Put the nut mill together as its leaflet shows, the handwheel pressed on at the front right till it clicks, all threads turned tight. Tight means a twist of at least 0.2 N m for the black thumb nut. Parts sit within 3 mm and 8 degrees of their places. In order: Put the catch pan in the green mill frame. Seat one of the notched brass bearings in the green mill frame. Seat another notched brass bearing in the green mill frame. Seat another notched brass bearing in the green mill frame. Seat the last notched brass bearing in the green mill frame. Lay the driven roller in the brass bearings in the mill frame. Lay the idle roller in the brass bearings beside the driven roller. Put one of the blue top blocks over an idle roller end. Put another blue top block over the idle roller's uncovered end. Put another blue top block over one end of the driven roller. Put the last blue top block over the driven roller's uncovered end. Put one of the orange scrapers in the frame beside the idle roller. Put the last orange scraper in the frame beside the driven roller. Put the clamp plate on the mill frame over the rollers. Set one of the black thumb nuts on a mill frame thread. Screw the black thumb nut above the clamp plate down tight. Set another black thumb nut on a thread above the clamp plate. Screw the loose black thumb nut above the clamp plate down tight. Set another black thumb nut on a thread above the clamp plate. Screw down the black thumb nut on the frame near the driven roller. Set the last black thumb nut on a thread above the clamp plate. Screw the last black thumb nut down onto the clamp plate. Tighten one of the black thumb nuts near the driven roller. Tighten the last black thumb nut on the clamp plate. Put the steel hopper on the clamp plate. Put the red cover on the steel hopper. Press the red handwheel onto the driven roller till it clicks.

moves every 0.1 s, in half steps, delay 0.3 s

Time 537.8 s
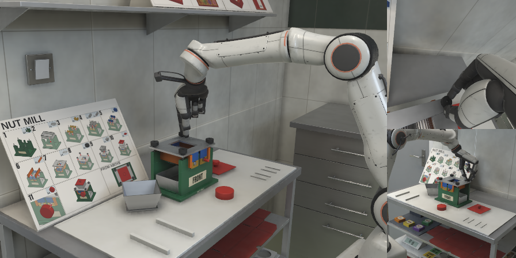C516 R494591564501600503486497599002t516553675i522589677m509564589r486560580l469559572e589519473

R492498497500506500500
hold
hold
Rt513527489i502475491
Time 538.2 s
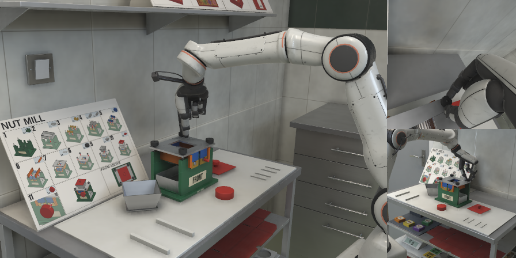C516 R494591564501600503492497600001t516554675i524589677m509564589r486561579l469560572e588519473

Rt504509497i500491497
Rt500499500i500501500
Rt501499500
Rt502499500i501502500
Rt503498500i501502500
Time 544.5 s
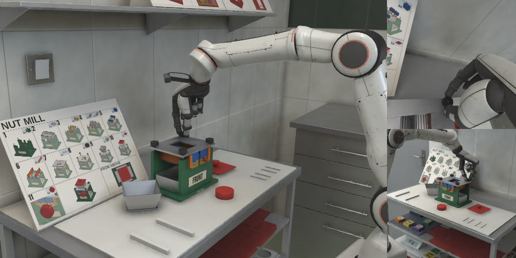C516 R493591563500600503465497594002t516553675i529589678m509564589r486561580l469560572e593517472

R503500499t502499500i501502500
Rt502498500
R503500499500502500500t502498500i500502500
Rt502498500i500501500
R501498498500496500500t502498500i500499500
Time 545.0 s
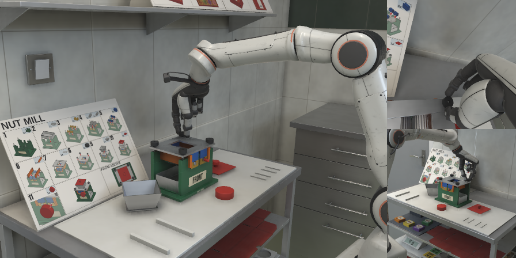C516 R493591563500600503466497594006t514551675i529592678m509564589r486561580l469560572e593517472

R502494501500488500500i500497500
R504494501500474500500i499496500
R506494500499456502500i499496499
R506496500499448502500t499501500
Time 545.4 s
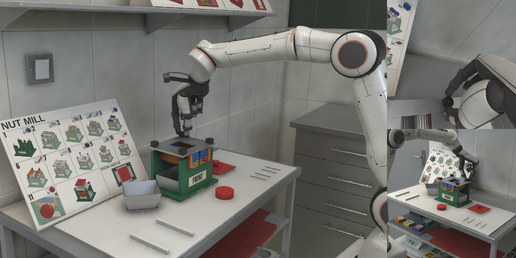C516 R493591563501600503463498593008t516549675i529592678m509564589r486561580l469560572e594517472

R506498500499448502500i500496499
R504498499499448502500i500495499
R504496499499448502500i500494499
R504496499499448502500i500492498r501500500l499500500
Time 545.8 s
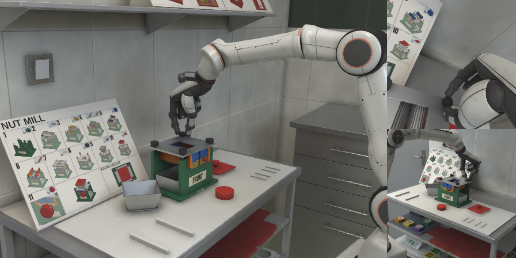C516 R494591564500600503433498574008t515549675i528592678m509564589r486561580l469560572e597516473

R504496501499452504500
R504498501499462504500i500492498
R504498499499474504500r499500500l501500500
R505498498497488501500i500493498l501500500
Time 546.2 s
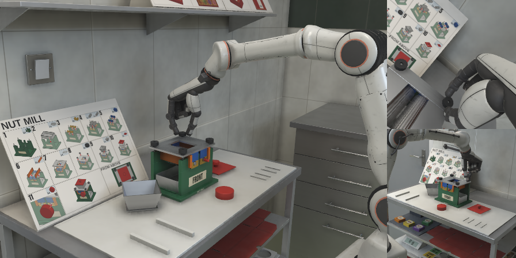C516 R494591564499600503410498544007t515549675i529590678m509564589r487561580l468560572e597517477

Ri500492498
hold
hold
Rt506501502i493503500m500498517r500496514l502496512
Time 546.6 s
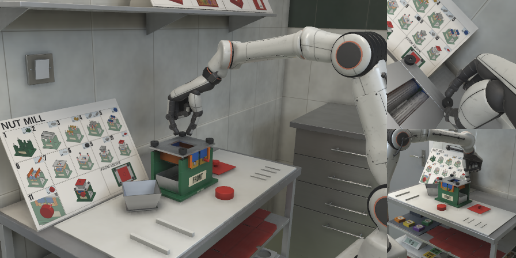C516 R494591564498600502406497533006t515549675i529590678m509564589r486561580l468560572e597518479

R505500498i493505500
Rt505498501i494503500
R504502501500504500500t502511496i500486496m500500502r500500501l500500501
R502502501500516500500t504525490i503472491m500500495r500500496l501500496
R501502498500530500500t505532486i506466487l501501496
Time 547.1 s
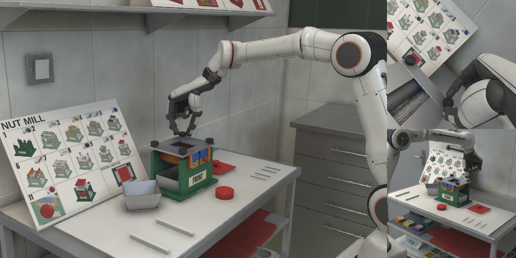C516 R494591564498600502406497533007t519550677i522594678m509562604r486557592l470555583e597518479

R503500497500536500500t506534485i506464486m500500495r500500496l501501496
R503500497500538500500m500500496r500500496l501501496
R501500498501538498500t509533486m500500496r500501496
R503498499501538498500m500500496r500501496l500501497
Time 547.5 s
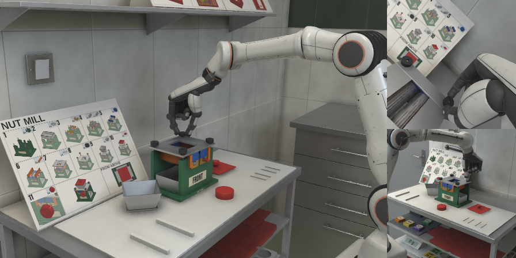C516 R494591564498600502412497547004t518552675i524591677m509562600r486557589l470556580e598517476

R503498499503538499500m500500496r500501496l500501497
R499498496503538499500t511533486m500500496r500501496l500501497
R499498496501538498500m500500496l500501497
R501498498500536500500m500501496r499502498
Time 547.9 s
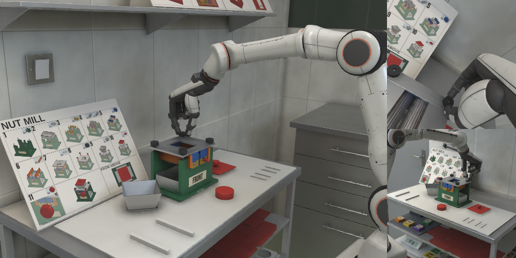C516 R494591564499600502428498570003t517552675i522591677m509562595r486558584l470557576e598516473

R503498499500526500500
R503498499501516498500t515534486i506467487m500502498r499502498l500501499
R503498499501512498500
R503498499501512498500
